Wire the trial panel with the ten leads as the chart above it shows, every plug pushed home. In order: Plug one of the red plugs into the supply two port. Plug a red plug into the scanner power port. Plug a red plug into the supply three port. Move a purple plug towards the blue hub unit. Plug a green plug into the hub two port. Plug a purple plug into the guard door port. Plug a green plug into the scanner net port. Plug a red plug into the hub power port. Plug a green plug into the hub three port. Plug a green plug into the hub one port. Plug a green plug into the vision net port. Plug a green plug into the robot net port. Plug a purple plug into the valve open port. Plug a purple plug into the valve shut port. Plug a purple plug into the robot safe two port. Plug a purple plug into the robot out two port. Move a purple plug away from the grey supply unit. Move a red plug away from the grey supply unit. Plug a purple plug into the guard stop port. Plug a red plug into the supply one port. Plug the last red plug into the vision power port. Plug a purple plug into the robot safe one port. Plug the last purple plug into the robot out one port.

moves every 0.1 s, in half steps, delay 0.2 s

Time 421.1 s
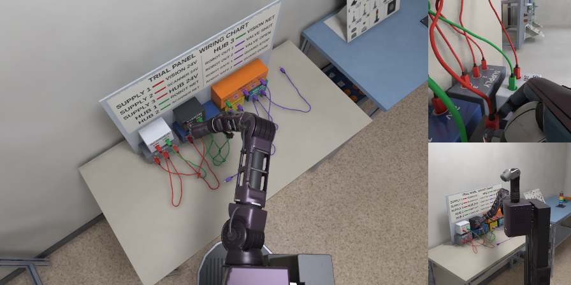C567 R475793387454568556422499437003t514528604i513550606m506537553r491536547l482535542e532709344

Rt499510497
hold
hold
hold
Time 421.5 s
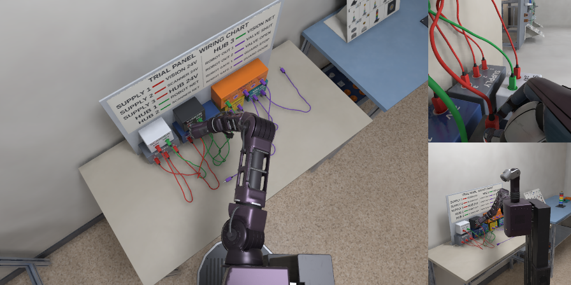C567 R475794387454569556422499437003t514528604i513550606m506537553r491536547l482535542e532709344

R492500507503496497500
R488500513506490493500t499517494i503482492l500500501
R485500517509488490500t500522490i505476488
R486500514509490490500t500523490
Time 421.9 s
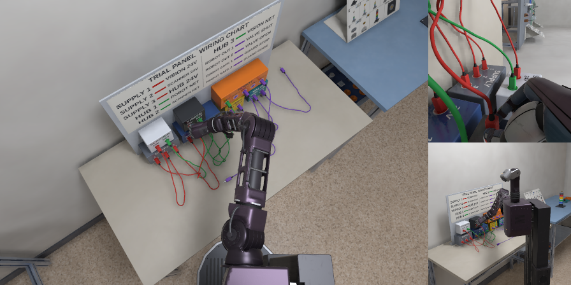C567 R475793388453568556424501436003t514528604i513549606m506537553r491536547l482535542e531709344

R491500510506494493500
hold
hold
hold
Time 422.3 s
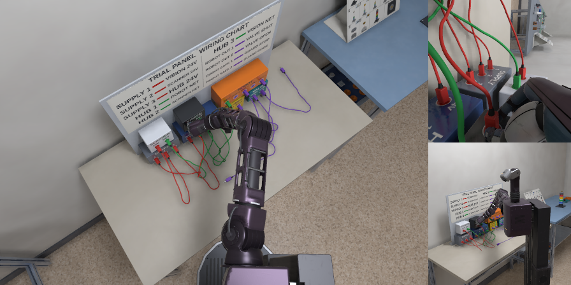C567 R473794389454569556428507431001t514529603i513549605m506537553r491536547l481535543e529710344

hold
R496500500t499519493i504479491
R497500497t500508498i502491497
Rt500499500i500501500
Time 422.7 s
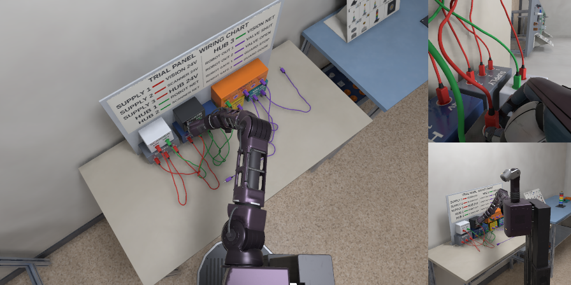C567 R474794390454569556428507431001t514529603i513549605m506537553r491536547l481535543e529710344

R498500496t500498500i499503500
R500496494t500496500i499504500
R503488492t499491500i500509499m500500502r500498502l500499502
R510474483t499491500m500499506r500499503l500499503
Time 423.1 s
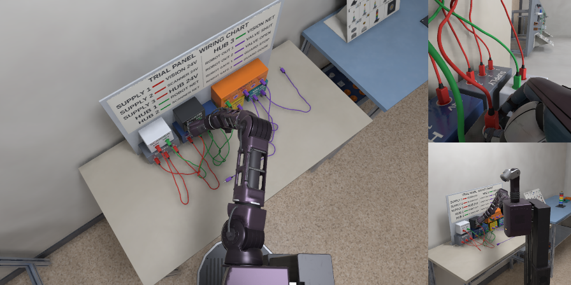C567 R474794389454569556428508431005t514527604i513552606m506537553r491536547l481535543e530709344

R519460473t499495500i500504500r500498505l501498504
R525456451m499500505r500500504l500500503
R528460430m499500504r500500502l500500501
R527474407m500500502r500500502l500500501
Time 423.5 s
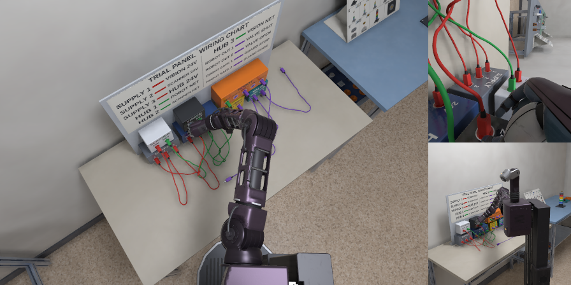C567 R475790387454569556428508431017t513519604i513560605m506536558r491535550l481534546e534705343

R527488392m500500502
R523498382r500500502l501500501
R521502388l501500501
R515504410r500500501
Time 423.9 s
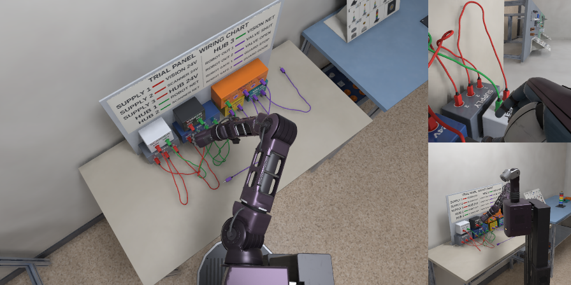C567 R481784371454568557428508432017t513519604i513560605m505536561r492534554l481534548e547697338

R509502438
R502502469r500499501l500499501
hold
hold
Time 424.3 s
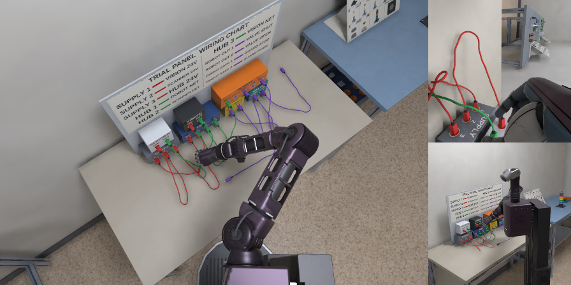C567 R485784353454568557428508431017t513519604i513560605m505536562r492534555l482534549e561700331

R498500496
hold
hold
B500497495
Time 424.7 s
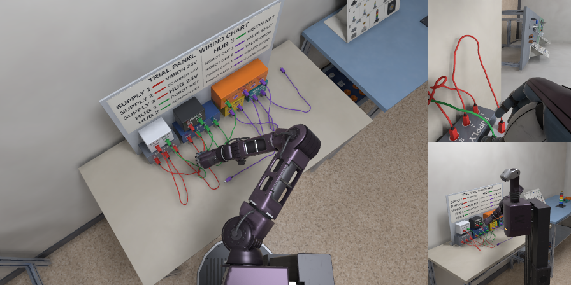C567 R485784352454568556428508431017t513519604i513560605m505536562r492534556l482533550e561700330

B499490481
B497480462
R500502504 B495472448
B494469444
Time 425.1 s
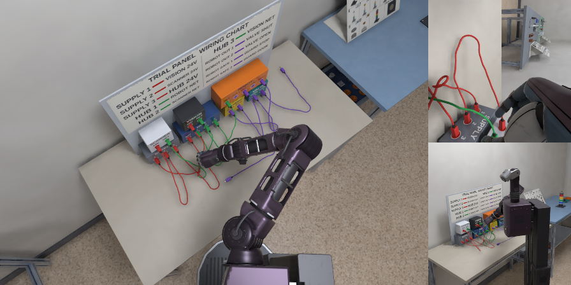C567 R488784354455568557426508433017t513519604i513560605m505536562r492534556l482533550e563700332

B495473451
B497481464
B499492484
hold
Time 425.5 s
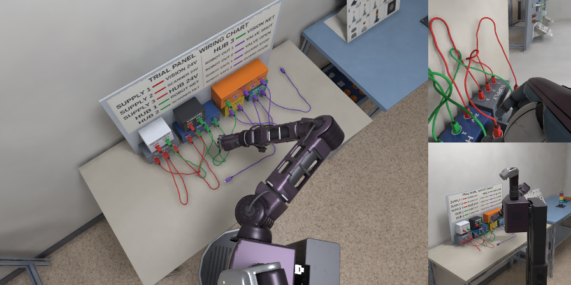C567 R513785374465569563416507445017t513519604i513560605m505536562r492534556l482533550e584700338

hold
hold
hold
hold
